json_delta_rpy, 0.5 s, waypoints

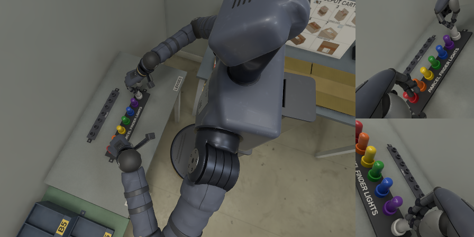R 458 -107 949, 0 0 -100, 91 42 0, 0, tips 17 47 121, 26 51 125, 6 49 123, -10 42 59, -22 41 53. L 384 192 1013, 0 0 -100, -86 50 0, 37, tips 15 -21 124, 24 -73 125, 6 -73 125, -10 -41 66, -21 -40 59. Base. Camera 144 284 1777, 8 -33 -94, -97 -24 0

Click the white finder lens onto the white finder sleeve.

{"right": {"position": {"x": 0.5, "y": -2.6, "z": -0.9}, "rotation": {"roll": 0.0, "pitch": 0.3, "yaw": -0.1}, "grip": 0.33, "thumb": {"thumb_x": -1.4, "thumb_y": -22.3, "thumb_z": 2.9}, "index": {"index_x": -2.2, "index_y": 17.1, "index_z": 1.1}, "middle": {"middle_x": 0.1, "middle_y": 22.2, "middle_z": 3.2}, "ring": {"ring_x": 0.0, "ring_y": -1.8, "ring_z": 6.1}, "little": {"little_x": 0.3, "little_y": -2.1, "little_z": 6.5}}, "left": {"position": {"x": 1.1, "y": -0.6, "z": 0.3}, "rotation": {"roll": 0.0, "pitch": 0.1, "yaw": 0.0}, "thumb": {"thumb_x": 0.1, "thumb_y": -0.1, "thumb_z": 0.0}, "index": {"index_x": 0.0, "index_y": -0.1, "index_z": 0.0}, "middle": {"middle_x": 0.0, "middle_y": -0.3, "middle_z": 0.0}, "ring": {"ring_x": 0.0, "ring_y": 0.1, "ring_z": -0.4}, "little": {"little_x": 0.3, "little_y": 0.0, "little_z": 0.1}}, "base": {"forward": 0.1, "left": 0.0, "turn_left": 0.0}}
